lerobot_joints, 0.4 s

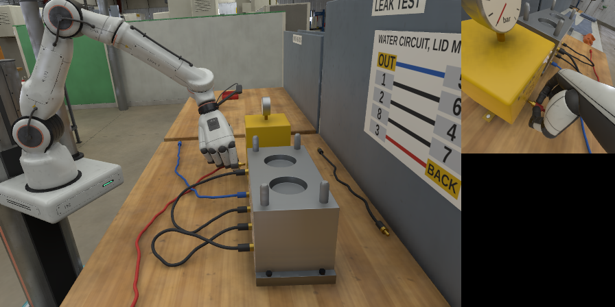R joints -35 21 105 -55 56 109, 611 271 35, 14 27 -95, 55 -82 -16, 0, tips 27 50 154, 26 80 156, 9 64 89, -15 62 79, -32 60 72. Torso joints 486. Base. Camera 1045 -530 464, -45 81 -38, 88 47 -6
{"j1.pos": -35.1, "j2.pos": 21.3, "j3.pos": 104.9, "j4.pos": -54.8, "j5.pos": 56.1, "j6.pos": 108.5, "grip.pos": 0, "thumb_x.pos": 26.8, "thumb_y.pos": 50.1, "thumb_z.pos": 154.4, "index_x.pos": 25.9, "index_y.pos": 79.5, "index_z.pos": 156.5, "middle_x.pos": 9.0, "middle_y.pos": 63.8, "middle_z.pos": 88.6, "ring_x.pos": -14.8, "ring_y.pos": 61.9, "ring_z.pos": 78.7, "little_x.pos": -31.6, "little_y.pos": 59.9, "little_z.pos": 71.6, "t1.pos": 486.2, "forward.pos": 0.0, "left.pos": 0.0, "turn_left.pos": 0.0}

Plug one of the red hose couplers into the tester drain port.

{"j1.pos": -35.0, "j2.pos": 22.6, "j3.pos": 102.8, "j4.pos": -54.5, "j5.pos": 57.6, "j6.pos": 106.7, "grip.pos": 0, "thumb_x.pos": 27.0, "thumb_y.pos": 58.1, "thumb_z.pos": 150.5, "index_x.pos": 26.9, "index_y.pos": 72.2, "index_z.pos": 152.5, "middle_x.pos": 9.0, "middle_y.pos": 63.8, "middle_z.pos": 88.7, "ring_x.pos": -15.2, "ring_y.pos": 62.1, "ring_z.pos": 77.7, "little_x.pos": -31.1, "little_y.pos": 59.7, "little_z.pos": 71.3, "t1.pos": 486.2, "forward.pos": -0.1, "left.pos": 0.0, "turn_left.pos": 0.0}
